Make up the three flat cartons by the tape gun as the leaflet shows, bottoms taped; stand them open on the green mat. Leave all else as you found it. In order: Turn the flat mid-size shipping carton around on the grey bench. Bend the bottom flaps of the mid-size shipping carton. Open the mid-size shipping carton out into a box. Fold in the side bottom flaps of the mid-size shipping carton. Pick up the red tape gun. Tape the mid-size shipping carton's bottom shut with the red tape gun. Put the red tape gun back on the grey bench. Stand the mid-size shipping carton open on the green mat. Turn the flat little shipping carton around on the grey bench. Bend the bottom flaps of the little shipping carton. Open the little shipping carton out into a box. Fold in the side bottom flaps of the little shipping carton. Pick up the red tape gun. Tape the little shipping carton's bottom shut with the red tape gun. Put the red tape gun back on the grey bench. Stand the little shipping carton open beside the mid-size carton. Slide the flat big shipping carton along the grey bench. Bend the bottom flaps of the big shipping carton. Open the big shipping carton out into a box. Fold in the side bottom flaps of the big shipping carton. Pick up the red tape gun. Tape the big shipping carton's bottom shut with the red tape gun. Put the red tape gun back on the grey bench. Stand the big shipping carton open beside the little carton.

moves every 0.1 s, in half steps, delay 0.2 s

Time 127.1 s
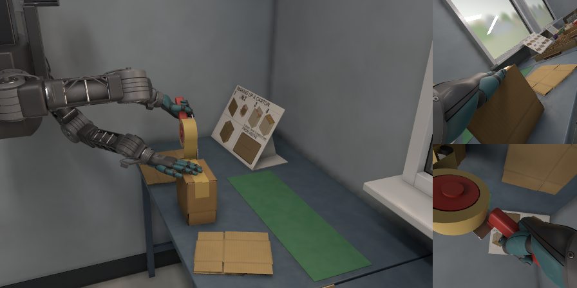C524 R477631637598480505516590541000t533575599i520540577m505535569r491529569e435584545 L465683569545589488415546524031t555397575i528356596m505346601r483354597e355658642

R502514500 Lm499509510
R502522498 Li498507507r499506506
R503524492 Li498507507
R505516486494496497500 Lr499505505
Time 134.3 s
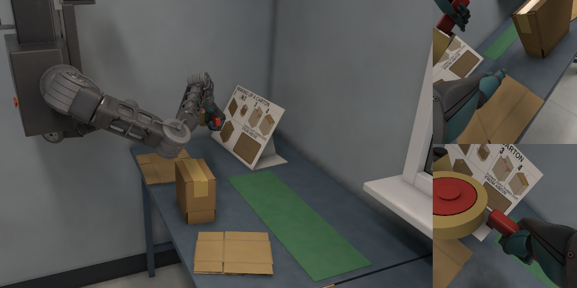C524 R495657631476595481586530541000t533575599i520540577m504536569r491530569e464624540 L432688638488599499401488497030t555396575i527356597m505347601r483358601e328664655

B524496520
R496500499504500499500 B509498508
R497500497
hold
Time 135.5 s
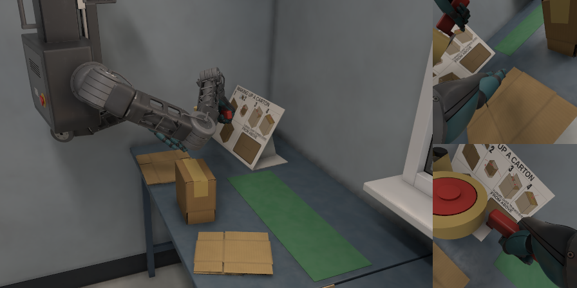C524 R503657647478595479583529548000t533575599i520540577m504536569r491530569e483624557 L440688648488599498401488489030t555396575i527356597m505347601r483358601e337664659

R501536504503500503500
R502570507504498506500 Lr500501500
R501588509506498506500 Lr500497496
R505588510507498505500
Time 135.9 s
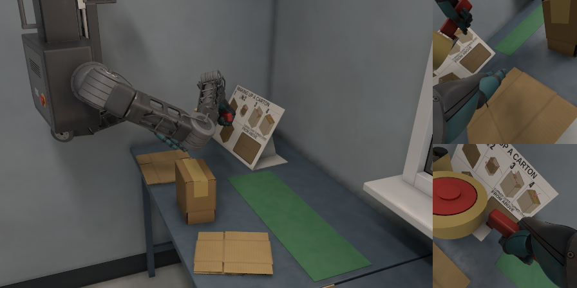C524 R503663648477595479582530548000t533575599i520540577m504536569r491530569e483625557 L441688648488599498401488489030t555396575i527356597m505347601r483358601e337664659

R505588510505498504500
R503588510505498504500
R503586510507498505500
R505584508506498506500e484518509
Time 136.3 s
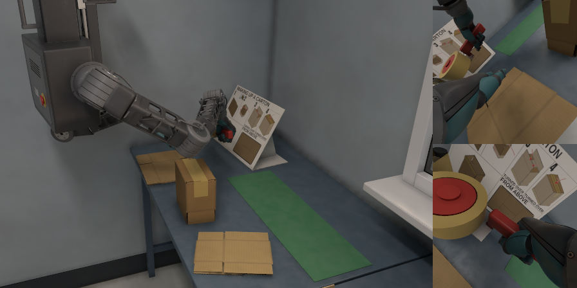C524 R504682649475595480580532550000t533575599i520540577m504536569r491530569e479631557 L440688648488599498401488489030t555396575i527356597m505347601r483358601e337664659

R509576510e486510514
R514564509506500502500e488510515
R512550509
R511540504
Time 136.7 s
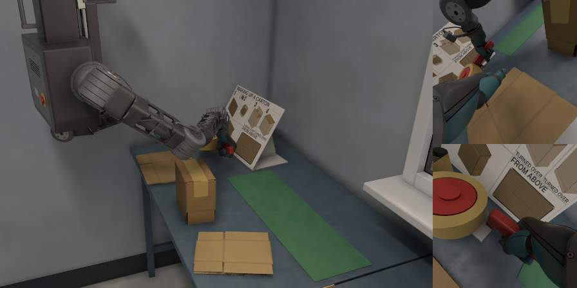C524 R505700651472594480579534551000t533575599i520540577m504536569r491530569e475635560 L440688648488599498401488489030t555396575i527356597m505347601r483358601e337664659

R508528503
R504520501
R501510503
R500504500
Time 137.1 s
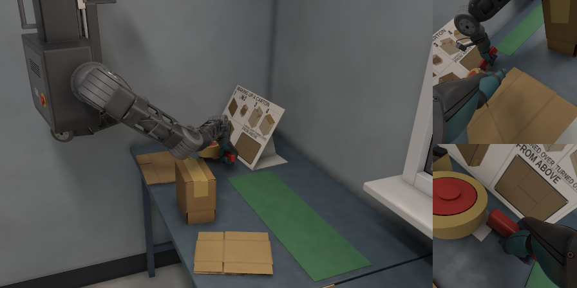C524 R506708652472594481579534551000t533575599i520540577m504536569r491530569e472637563 L440688648488599498401488489030t555396575i527356597m505347601r483358601e337664659

Rm502502496
Rm503502495
R501500498498500499500t495512487i499499495m501501497r500499498
R503498499499500496500t498503495i499500498m499501499r500500499
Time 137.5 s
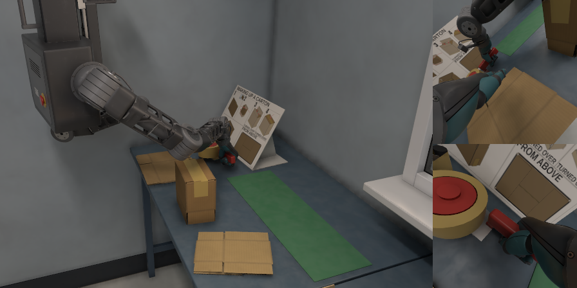C524 R506709652472594482579533552000t533575599i520540577m505536568r491531569e472637563 L440688648488599498401488489030t555396575i527356597m505347601r483358601e337664659

R504496501502500494500t501497500i499502501m499501501r500501500
R502496501505500493500t500495501i500504502m499502502r500502501
R502496501505500493500t501494502i500505502m499503502r499502501
R504496501505500493500t494464520i502516531m500516534r498517533
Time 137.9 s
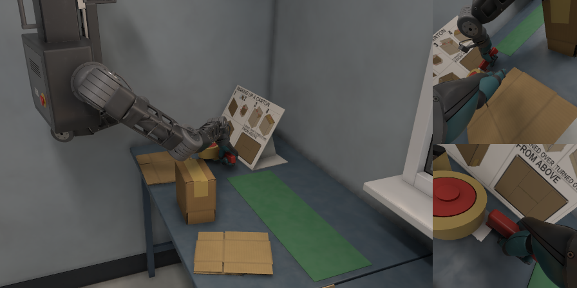C524 R507709652475595483580530552000t536572599i519540579m505536570r491532570e472637562 L440688648488599498401488489030t555396575i527356597m505347601r483358601e337664659

R506494502506502494500t485449523i501538544m500537550r497540547 Lr500501500
R504496499506502494500t482448517i499549536m500549543r498549540 Lr499497496
R503496499505500491500t489473505i496543512m499535520r499530516
R502506494503500492500t493490501i496538503m499511505r500515504
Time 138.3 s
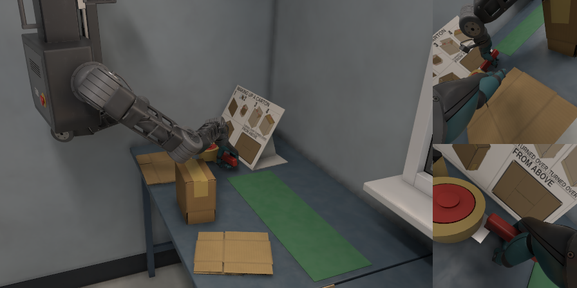C524 R508708653480597487582524552017t527531621i521564618m505561615r488559613e472638560 L441688649488599498401488489030t555396575i527356597m505347601r483360603e337664659

R499516491502500494500i497532498r500503501
R502518490502502494500t497498500i498529495 Lr500497496
R503518491502502494500i501521494m500499500
R504512495501500496500t499499500i500508496
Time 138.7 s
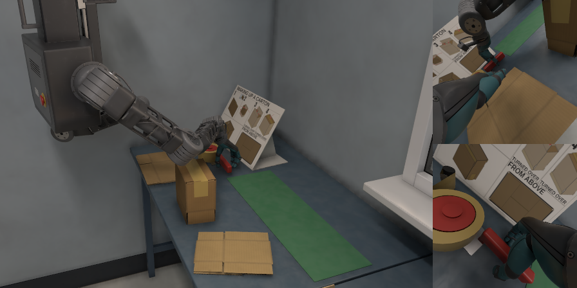C524 R509705654487599493583515554061t517513624i517596626m504582625r488582621e472639557 L441688649488599498401488489030t555396575i527356597m505347601r482358601e337664659

R501508496501500496500i501493501
R502504494502502494500t499500501i503478504
R504502495503502492500t499501501i504475504
R503502499505500493500i502481501m500502501
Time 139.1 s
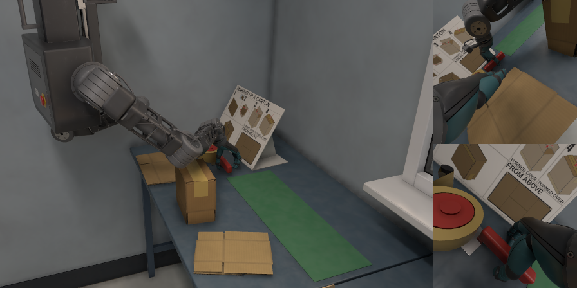C524 R510706653492600495584510554065t516512624i518604623m504579624r488582621e472640555 L441688649488599498401488489030t555396575i527356597m505347601r483358601e337664659

R502500501505500493500i501487500
R503498499505500493500i500493500
R504496499505500493500i500499500
R503494499i500503500
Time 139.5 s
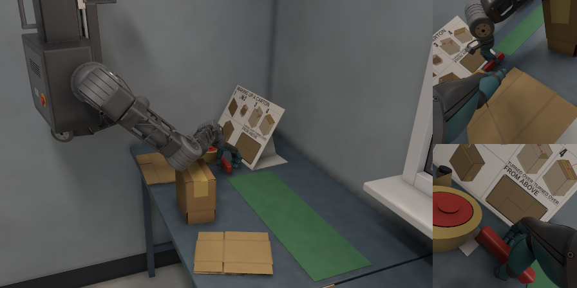C524 R511706653497600499584503553053t515512625i521579625m504582625r488582621e472641553 L440688648488599498401488489030t555396575i527356597m505347601r483358601e337664659

R500490500
R500478500
R500464500e515486495
R500452500
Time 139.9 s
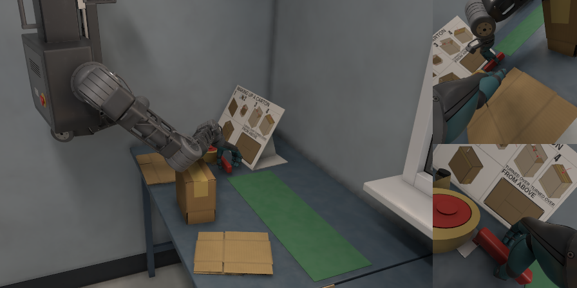C524 R511704653500600500585500553054t515513625i521581625m504582625r488582621e472641551 L440688649488599498401488489030t555396575i527356597m505347601r483358601e337664659

R500442500
R500436500
R500436500
R500458500
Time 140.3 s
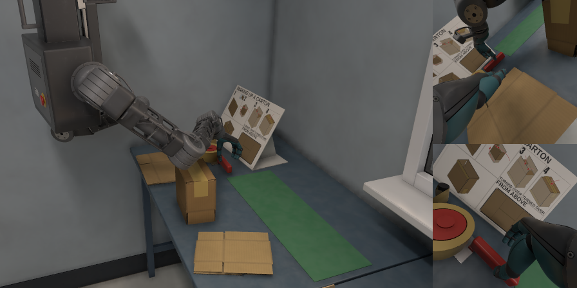C524 R511693653500600500584500553054t515513625i521581625m504582625r488582621e474639550 L441688648488599498401488489030t555396575i527356597m505347601r483358601e337664659

hold
R500500500
hold
hold
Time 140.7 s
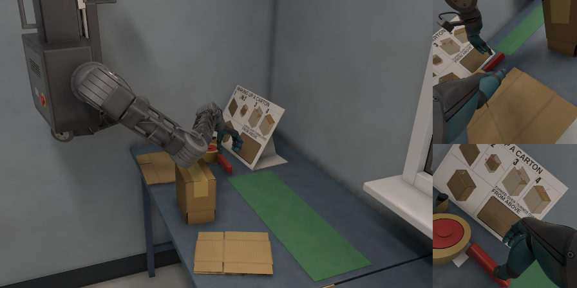C524 R511686653500600500585500553054t515513625i521581625m504582625r488582621e476637549 L440688649488599498401488489030t555396575i527356597m505347601r483358601e337664659

hold
hold
R499500502
hold
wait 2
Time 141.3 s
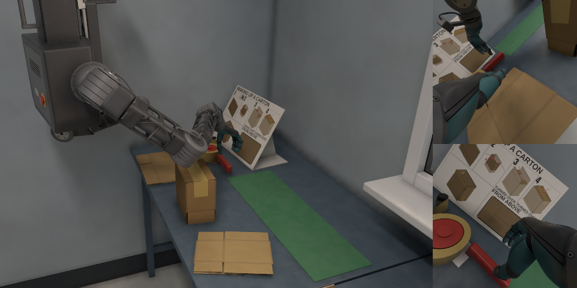C524 R511686653500600500585500553054t515513625i521581625m504582625r488582621e476637549 L440688648488599498401488489030t555396575i527356597m505347601r483358601e337664659

R497480473506510519500 L507496509481488500500
R493462449512518538500 L515490516463476497500
R495452437513520545500 L519488518456470497500
R493454442513520545500 L517488517456470499500e511502493
R492456452513520545500e507492451 L517488519455470501500e510500508
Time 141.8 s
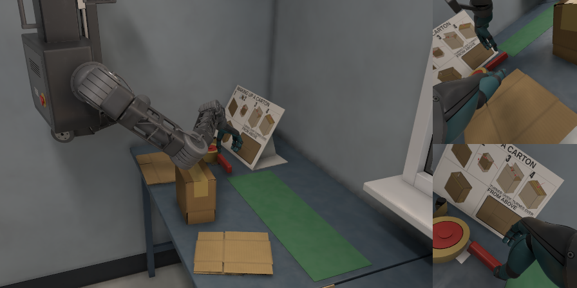C524 R510682648487599505587509548054t515513625i521581625m504582626r488581621e477636544 L442687650489598484402487483030t555396575i527356597m505347601r483358601e338664657

R491458461512518543500 L517484519457468501500e507498515
R493458468512518538500 L516480514459466502500e504498512
R494462476510518536500 L515480512461466503500e505500498
R494464487508518531500 L513480511460464505500e503500499
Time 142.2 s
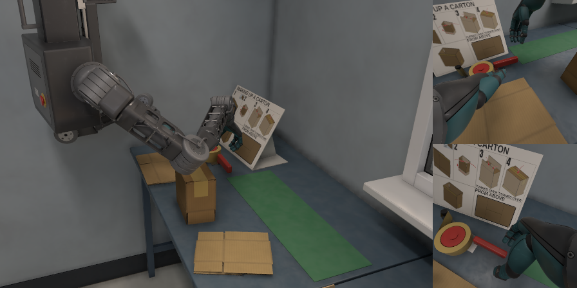C524 R508673638458589518587533538054t515513625i521581625m504582626r488581621e478635534 L446684652497588452408478466030t555396575i527356597m505347601r483358601e340665657

R496464494507518528500 L514476509460464505500e500500500
R495464502508518526500 L513472511463462503500e497500508
R495466509508516524500 L514470509463462503500e497500501
R495468513506516524500 L514470507462462505500e496498505
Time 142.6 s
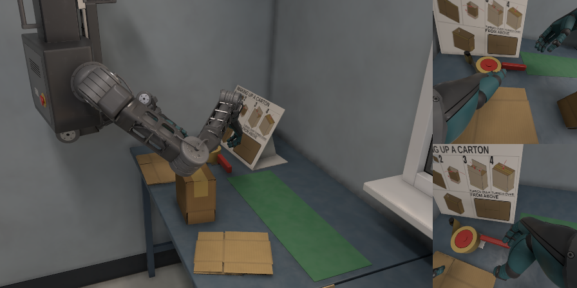C524 R506664635443576531582550529054t515513625i521581625m504582626r488581621e478635531 L450678654510570429420464452030t555396575i527356597m505347601r483358601e340664657

R498468518504516523500 L516466508464462506500e498498499
R501468522505516521500 L516462510464462506500e499500504
R502468524505516521500 L517460511464462506500e502500501
R502468524504516523500 L519458513463462508500r500501500e507500509
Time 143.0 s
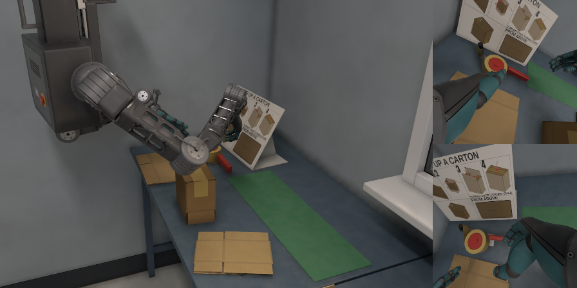C524 R505657638435563542575563522054t515513625i521581625m504582626r488581621e478635534 L454671655530550419437447444030t555396575i527356597m505347601r483358601e340664658

R505464527502516524500 L522454516461462509500r500497496e514500507
R508464524501516526500 L523450523460464511500e521498518
R509464522501514528500 L527446527461466514500e532496522
R512462515499514532500 L531444532460470515500e542490537
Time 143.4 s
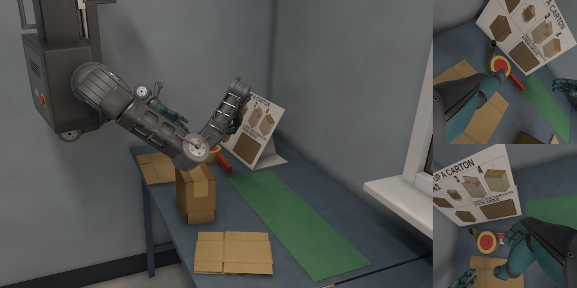C524 R505649644431550552566574516054t515513625i521581625m504582626r488581621e479635540 L458661658551529419456428446030t555396575i527356597m505347601r483360603e341664659

R515460512495514537500 L535440538459472519500e558488540
R519458505493514542500 L538438548460476524500e574482542
R520458499492512546500 L540436553460478528500e579470558
R522456491489514547500 L543434556463480531500e585458565
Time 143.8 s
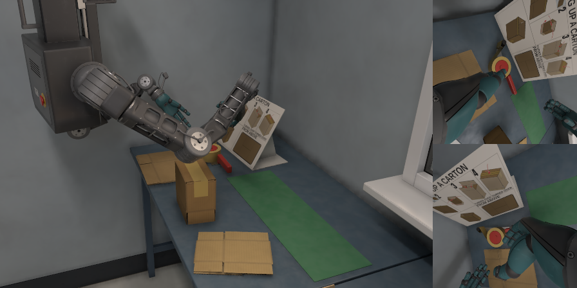C524 R507640648427534559547588509054t515513625i521581625m504582626r488581621e480632547 L465649665567513427476411462030t555396575i527356597m505347601r483358601e350663666

R521460489488512545500 L541438557468484531500
R513474492492508529500 L527460537480490520500
hold
hold
